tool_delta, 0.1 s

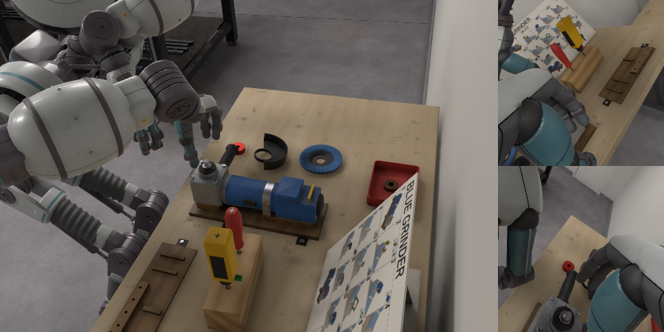R -163 632 820, 0 100 3, 33 -3 94, 77, tips 21 9 153, 34 106 154, 9 106 154. L -307 634 860, 1 100 -1, -65 2 76, 40, tips 22 -28 153, 34 -88 155, 9 -89 154. Base. Camera 817, -6 65 76, 100 9 0

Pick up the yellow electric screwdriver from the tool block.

R500500501500500500499t500500500i500500500m500500500 L500500500500500500499t500500501i500500500 B500500500
